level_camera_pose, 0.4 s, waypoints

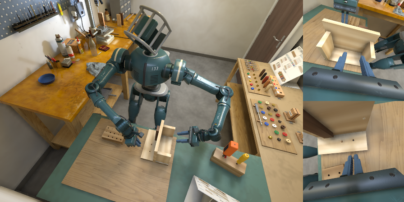R -34 879 429, 42 91 -4, -12 1 -99, 6. L 212 818 449, -80 57 20, 24 0 97, 40. Base. Camera 978, 4 74 67, 100 -5 0
R491720357542591496488501401006 L553705362420557520524500597040 B500500500

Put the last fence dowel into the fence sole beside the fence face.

R506726352541591491478500402000
